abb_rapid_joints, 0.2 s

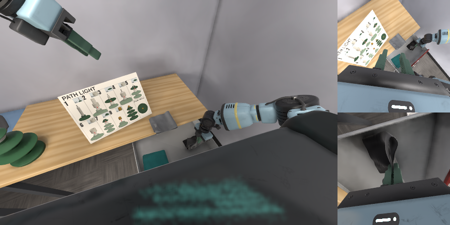R joints 75 53 -109 94 78 -51 -51, 372 -314 756, -6 11 -99, -99 -10 5, 3. L joints 108 33 -58 104 -89 93 26, 454 83 1318, 39 -41 -83, -73 -68 -1, 35. Torso joints 511. Base. Head -17 49. Camera 96 -23 1434, 63 -19 -75, -29 -96 0
T_ROB_R: MoveAbsJ [74.8,53.4,-109.1,93.6,78.3,-51.4,-51.4], vmax, fine, tool0;
T_ROB_R: g_MoveTo 3.2;
T_ROB_L: MoveAbsJ [107.8,32.6,-57.8,103.9,-89.1,93.2,26.3], vmax, fine, tool0;
T_ROB_L: g_MoveTo 34.6;
Set_torso [511.2];
Set_base [0.0,0.0,0.0];
Set_head [-17.1,48.7];

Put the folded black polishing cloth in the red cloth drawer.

T_ROB_R: MoveAbsJ [73.4,54.3,-109.6,94.8,75.3,-49.2,-49.6], vmax, fine, tool0;
T_ROB_R: g_MoveTo 0.0;
Set_head [-17.0,48.5];
